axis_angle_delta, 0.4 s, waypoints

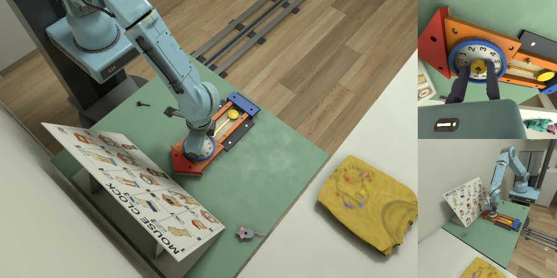R 627 -65 807, 1 0 -100, -49 87 -1, 33. Base. Camera 917 -363 1610, -30 35 -89, 74 67 1

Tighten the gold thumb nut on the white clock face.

position: -0.8 -1.2 0.0; rotation: -0.02 0.01 1.00 51.9; gripper: 3.2
base: 0.0 0.0 0.0
